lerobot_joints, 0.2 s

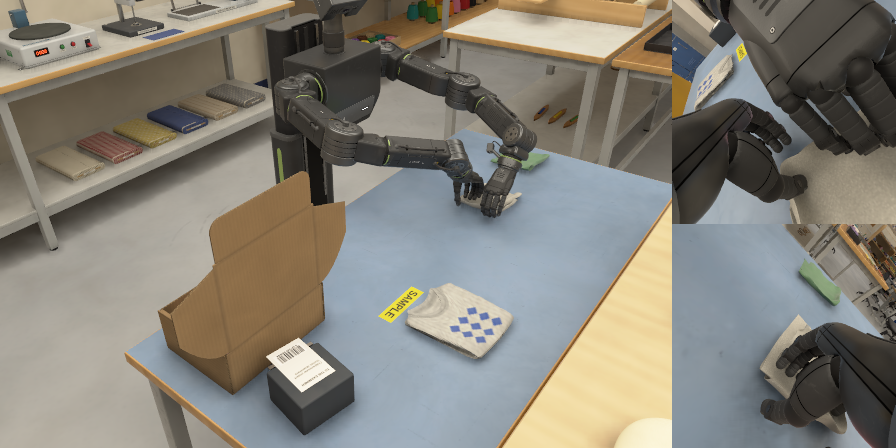R joints 89 29 -103 83 118 -48 -49, 533 -24 20, 0 0 -100, 1 100 0, 35, tips 12 16 104, 18 63 105, 3 63 105, -11 64 102, -23 65 91. L joints 81 5 -89 39 118 -65 -65, 621 -26 20, 0 0 -100, 0 100 0, 35, tips 13 -16 104, 17 -63 105, 3 -63 105, -11 -63 102, -23 -65 92. Torso joints 619. Base. Camera 1206 -1331 882, -56 63 -55, 77 64 -4
{"right_j1.pos": 88.8, "right_j2.pos": 29.0, "right_j3.pos": -102.9, "right_j4.pos": 83.3, "right_j5.pos": 118.1, "right_j6.pos": -48.1, "right_j7.pos": -48.7, "right_grip.pos": 43, "right_thumb_x.pos": 12.3, "right_thumb_y.pos": 15.6, "right_thumb_z.pos": 104.0, "right_index_x.pos": 17.9, "right_index_y.pos": 63.0, "right_index_z.pos": 105.1, "right_middle_x.pos": 3.1, "right_middle_y.pos": 63.0, "right_middle_z.pos": 105.1, "right_ring_x.pos": -10.5, "right_ring_y.pos": 63.8, "right_ring_z.pos": 102.4, "right_little_x.pos": -23.3, "right_little_y.pos": 65.1, "right_little_z.pos": 91.5, "left_j1.pos": 81.4, "left_j2.pos": 5.4, "left_j3.pos": -88.6, "left_j4.pos": 39.4, "left_j5.pos": 117.6, "left_j6.pos": -64.8, "left_j7.pos": -65.3, "left_grip.pos": 43, "left_thumb_x.pos": 12.5, "left_thumb_y.pos": -16.0, "left_thumb_z.pos": 104.2, "left_index_x.pos": 17.5, "left_index_y.pos": -63.4, "left_index_z.pos": 105.1, "left_middle_x.pos": 3.4, "left_middle_y.pos": -63.2, "left_middle_z.pos": 105.2, "left_ring_x.pos": -10.7, "left_ring_y.pos": -63.4, "left_ring_z.pos": 101.9, "left_little_x.pos": -23.3, "left_little_y.pos": -64.9, "left_little_z.pos": 91.6, "t1.pos": 618.7, "forward.pos": 0.0, "left.pos": 0.0, "turn_left.pos": 0.0}

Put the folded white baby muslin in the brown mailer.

{"right_j1.pos": 88.3, "right_j2.pos": 28.9, "right_j3.pos": -102.9, "right_j4.pos": 83.0, "right_j5.pos": 117.9, "right_j6.pos": -47.9, "right_j7.pos": -49.0, "right_grip.pos": 43, "right_thumb_x.pos": 12.4, "right_thumb_y.pos": 15.4, "right_thumb_z.pos": 104.1, "right_index_x.pos": 17.9, "right_index_y.pos": 63.0, "right_index_z.pos": 105.1, "right_middle_x.pos": 3.2, "right_middle_y.pos": 62.9, "right_middle_z.pos": 105.1, "right_ring_x.pos": -10.5, "right_ring_y.pos": 63.9, "right_ring_z.pos": 102.4, "right_little_x.pos": -23.3, "right_little_y.pos": 65.8, "right_little_z.pos": 91.4, "left_j1.pos": 81.0, "left_j2.pos": 5.4, "left_j3.pos": -88.6, "left_j4.pos": 39.2, "left_j5.pos": 117.6, "left_j6.pos": -64.7, "left_j7.pos": -65.6, "left_grip.pos": 44, "left_thumb_x.pos": 12.6, "left_thumb_y.pos": -15.8, "left_thumb_z.pos": 104.2, "left_index_x.pos": 17.4, "left_index_y.pos": -63.5, "left_index_z.pos": 105.0, "left_middle_x.pos": 3.5, "left_middle_y.pos": -63.7, "left_middle_z.pos": 105.2, "left_ring_x.pos": -10.7, "left_ring_y.pos": -63.3, "left_ring_z.pos": 101.9, "left_little_x.pos": -23.2, "left_little_y.pos": -65.1, "left_little_z.pos": 91.6, "t1.pos": 618.7, "forward.pos": 0.0, "left.pos": 0.1, "turn_left.pos": 0.0}
